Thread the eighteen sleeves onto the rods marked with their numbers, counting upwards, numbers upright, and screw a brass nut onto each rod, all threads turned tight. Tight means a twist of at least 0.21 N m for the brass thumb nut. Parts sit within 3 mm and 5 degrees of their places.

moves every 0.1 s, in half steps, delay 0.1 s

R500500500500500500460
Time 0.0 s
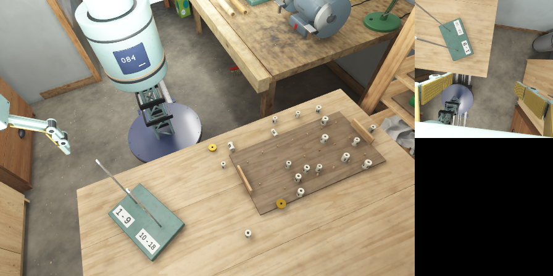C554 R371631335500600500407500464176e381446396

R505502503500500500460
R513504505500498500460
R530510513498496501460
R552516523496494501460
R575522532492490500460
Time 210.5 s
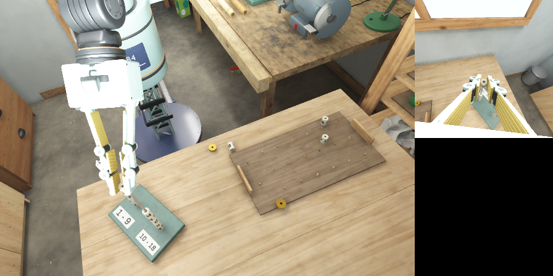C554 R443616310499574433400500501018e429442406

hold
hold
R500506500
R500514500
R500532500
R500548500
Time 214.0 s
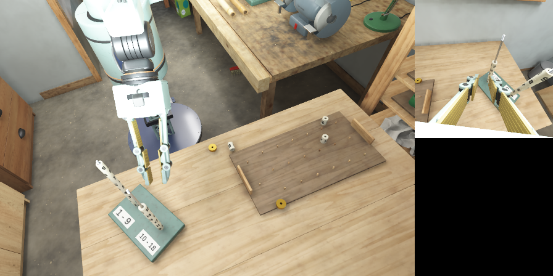C554 R455648334505574433400500493032e455468388

R600516548502480500500
R600516548502478500500
R599514550500476498500
R599514550500474498500
R599514550502474499500
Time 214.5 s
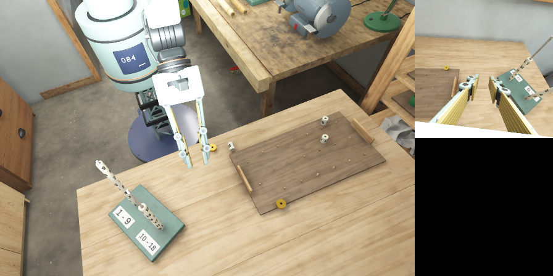C554 R482652347516574435403499475032e475473396

R600514548502472499500
R600514548500472498500
R598516548501472496500
R599514550503470497500
R597514550502470499500
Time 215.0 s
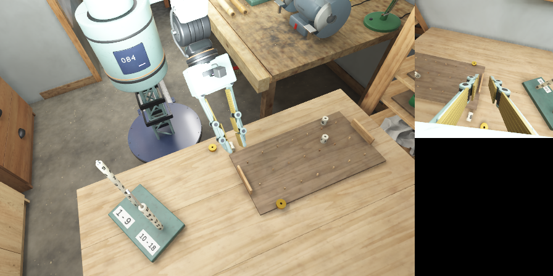C554 R506656359529574439411498455032e487476404

R599514550502470499500
R599516550503470497500
R597514550503472497500
R600512548503472497500
R599514550502472499500
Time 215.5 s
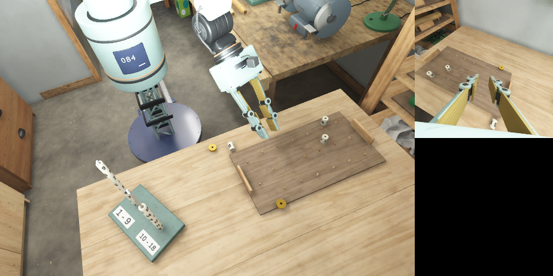C554 R532660373543574449424499435032e499479414

R596514547502472499500
R599514550501474496500
R597514550503476497500
R599514550502478499500
R598516548502478499500
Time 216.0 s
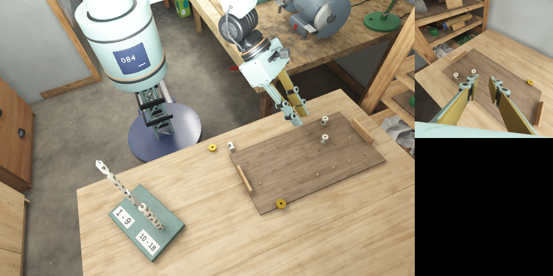C554 R559664387553574460441499420032e510483423

R596520547502480499500
R586530543501484496500
R575538538501488496500
R550540524500492498500
R526536512
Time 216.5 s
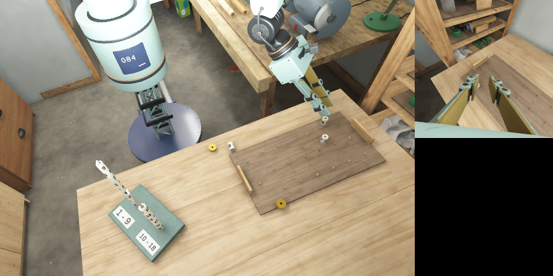C554 R585672400559575468454499411032e522493433

R510524502
R502512500
hold
hold
hold
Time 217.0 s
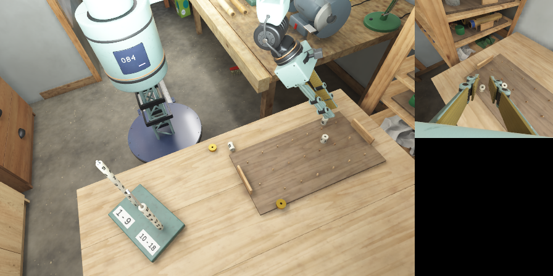C554 R587676401559574469454499411032e524496433

hold
hold
R500508498
R500516500
R500532500
R500544500
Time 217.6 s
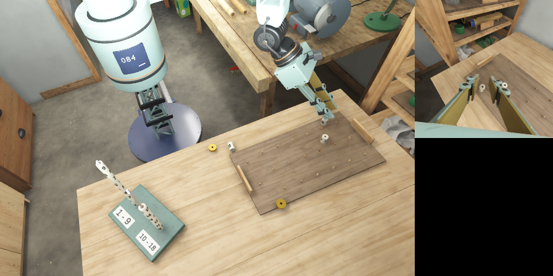C554 R587678401559574469455500411032e525498432

R500544498
R500534500
R500516500
R500508502
hold
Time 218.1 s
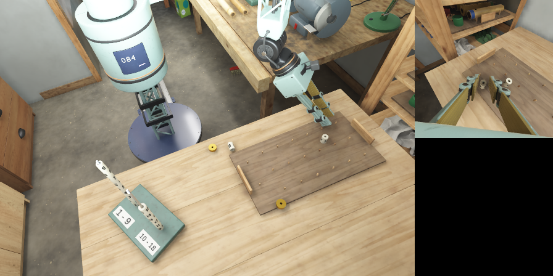C554 R587687400560574469455500411032e529507430

hold
hold
R500500500502500500468
hold
hold
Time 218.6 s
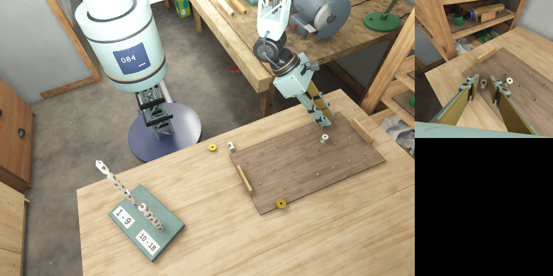C554 R587688401559575470455500411023e529507430

hold
hold
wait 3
R500492500
R498478500
R498454500
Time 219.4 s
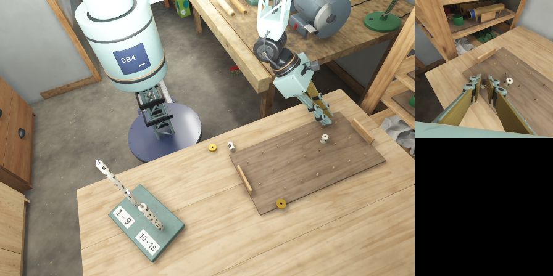C554 R587687401560574470455500411018e528505430

R495434495
R481422485500504500500
R461422474500508500500
R441434461500512500500
R427450452500514500500
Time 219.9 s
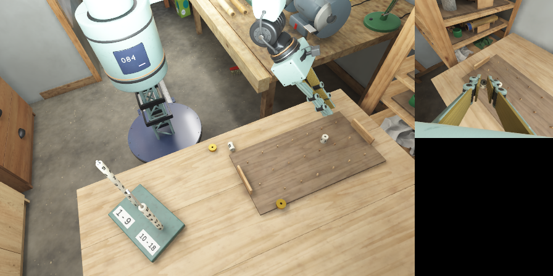C554 R580668397559574467451500413018e517487431

R418460446500516500500
R416462445500518502500
R414462447500520502500
R414462447500522502500
R414460445498522501500
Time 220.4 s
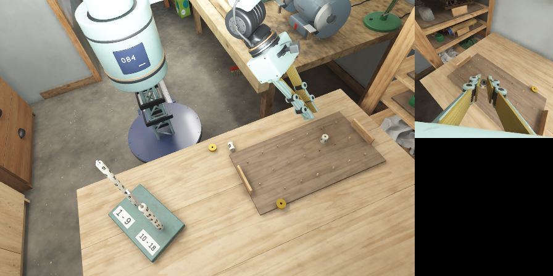C554 R558657383553574460439501421018e502475423

R414462445498524501500
R415462443498526501500
R417462443499526504500
R416462445499526504500
R414462445499526504500
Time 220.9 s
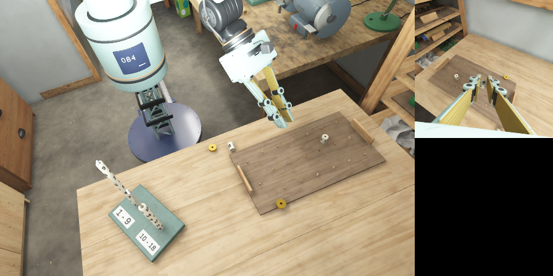C554 R538647369545574451425501434018e491467418

R414460445498526501500
R414460445498526501500
R414462445498528501500
R414462445499528504500
R413462444499526504500
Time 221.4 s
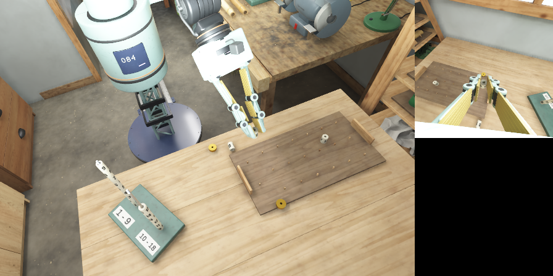C554 R512635353532575441411502454018e472454415

R413460444497526503500
R414460445498526501500
R416460447500526502500
R414462447499524504500
R414462445499524504500
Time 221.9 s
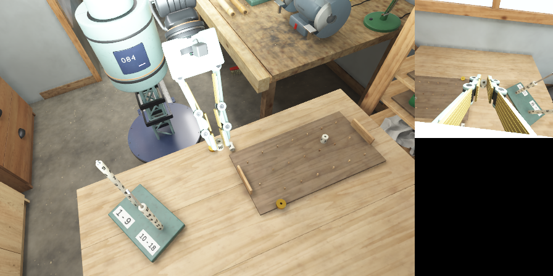C554 R491625340520575437404502472018e458447415

R413462444498524501500
R413462444498522501500
R414464445497520503500
R414464445499518504500
R413466444500518502500
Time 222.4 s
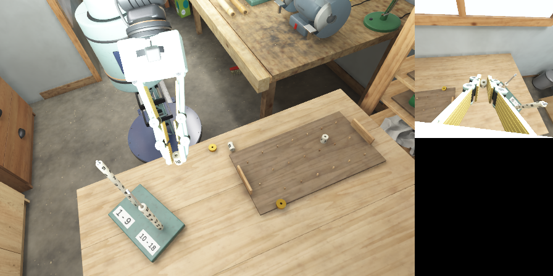C554 R466614324506575434400501491018e439439415

R413470442498516501500
R422480449498512501500
R434488458
R454504470
R473516483498502501500
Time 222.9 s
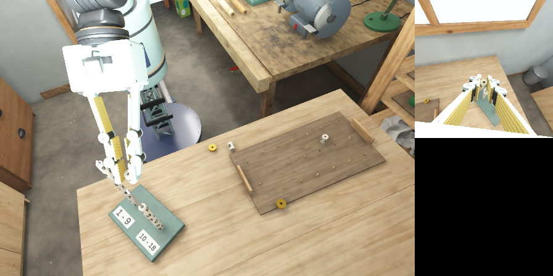C554 R447608312500575434400501501018e429437414

R492516492
R497508497
hold
hold
hold
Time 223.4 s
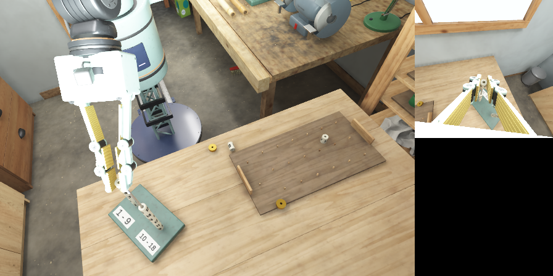C554 R443611310499575433400500501018e428439410

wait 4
R500502500
R502508500
R502512500
R500512502
R500510502
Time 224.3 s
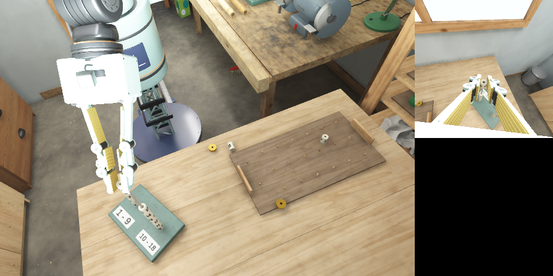C554 R443613310499575433400500501018e428440409

R500510500
R500512500
R500512500
R500508500
hold
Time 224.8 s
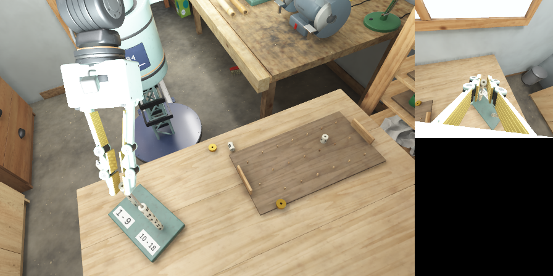C554 R443616310499575433400500501018e429442406

hold
hold
R500506500
R500516500
R500532500
R500548500
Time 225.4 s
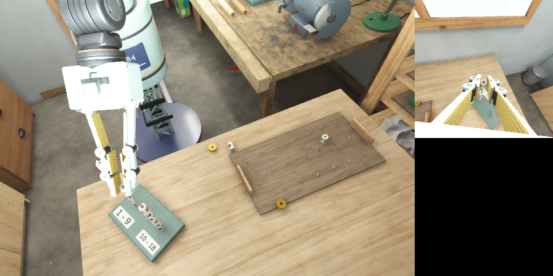C554 R443617310499575434400500502018e430443405

R500562502
R500566500
R500562500
R500554502
R500542500
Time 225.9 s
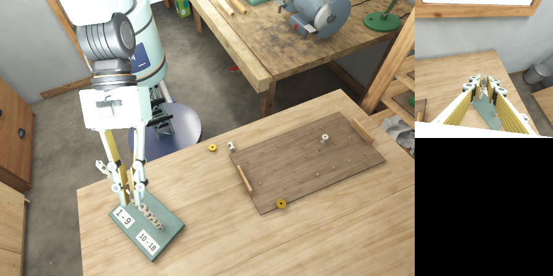C554 R443634310499574433400500502018e435457390

R500528500
R498516500
R498508500503502503500
hold
hold
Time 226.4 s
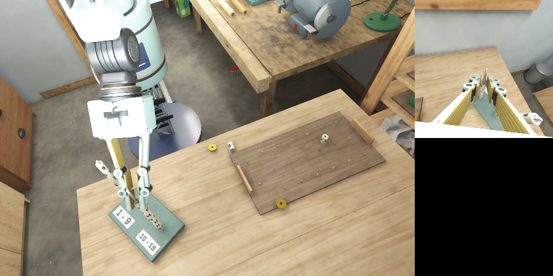C554 R443639310498575433400499502019e437460387

hold
hold
hold
hold
R500500500500500500514
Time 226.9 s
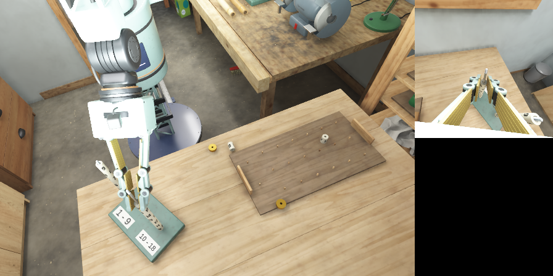C554 R443639310499575433400500502018e436460387

R500500500500500500500
hold
hold
hold
hold
R500500508
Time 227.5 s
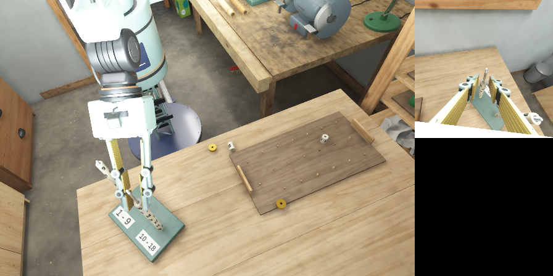C554 R443639310499575433400500502032e436460387

R501500523
R503500546
R507500567500498500500
R525504578500494500500
R547510577500490500500
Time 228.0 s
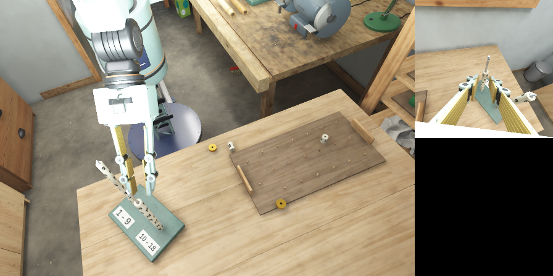C554 R445639324501574433400500500033e441459390

R573518563500488500500
R592520546502486500500
R601524541502482500500
R604522539502478500500
R604520539500476500500
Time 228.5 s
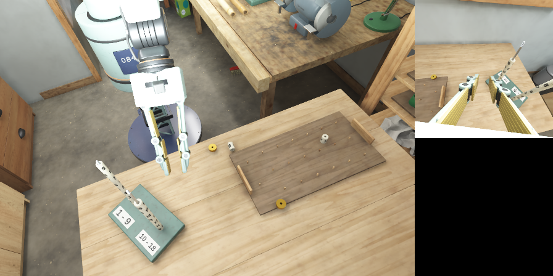C554 R466644337508574434401499487033e456463394

R604520539500476498500
R604522539503474497500
R602522539502472499500
R604522539500472498500
R606522540501472496500
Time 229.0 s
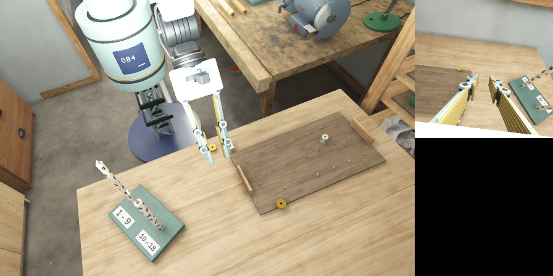C554 R497650348523574437407498464033e477470401

R604520539503472497500
R602520539503470497500
R604522539502470499500
R602520539501470496500
R604518539501472496500
